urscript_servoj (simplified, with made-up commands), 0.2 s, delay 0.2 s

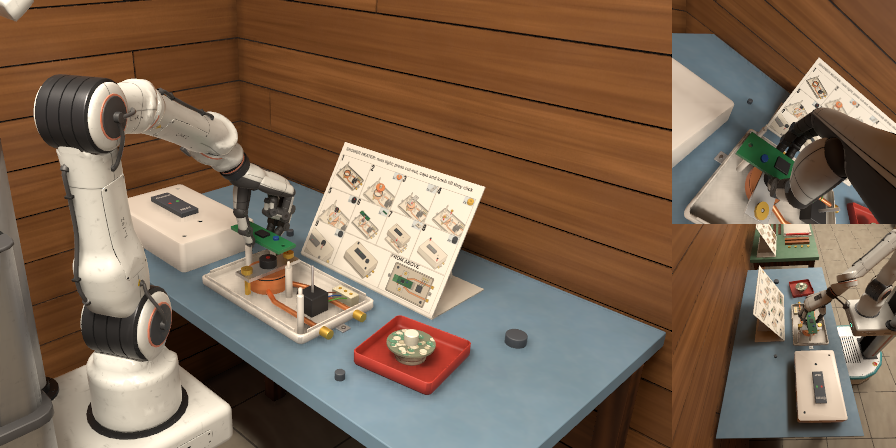R joints -30 -13 130 -42 39 42, 495 194 130, 2 1 -100, 100 1 2, 45, tips 22 33 177, 33 99 178, 9 99 178, -14 61 79, -31 60 72. Torso joints 441. Base. Camera -384 -929 787, 64 65 -41, 72 -70 2
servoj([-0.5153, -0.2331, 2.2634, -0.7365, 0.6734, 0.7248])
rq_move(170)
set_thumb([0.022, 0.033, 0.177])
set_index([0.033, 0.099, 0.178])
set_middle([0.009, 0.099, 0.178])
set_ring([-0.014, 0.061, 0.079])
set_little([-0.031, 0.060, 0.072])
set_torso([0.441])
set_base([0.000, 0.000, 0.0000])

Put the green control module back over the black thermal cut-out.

servoj([-0.4806, -0.2296, 2.3092, -0.7531, 0.6204, 0.7426])
rq_move(198)
set_thumb([0.022, 0.046, 0.174])
set_index([0.033, 0.092, 0.177])
set_middle([0.008, 0.094, 0.176])
